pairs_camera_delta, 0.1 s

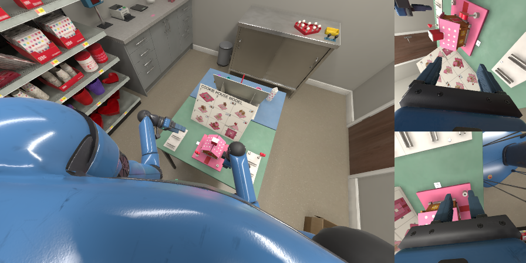R 178 190 792, 0 49 87, -47 77 -43, 36. L -108 -9 829, 80 32 51, -57 12 81, 80. Base. Camera 913, 0 -49 -87

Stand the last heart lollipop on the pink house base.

R: position x=+56 y=-3 z=+4 rotation rx=-0.1 ry=+0.4 rz=-0.2 | L: position x=+0 y=+0 z=+0 rotation rx=+0.0 ry=-0.1 rz=+0.0 | base forward=+0 left=+0 turn_left=+0.0
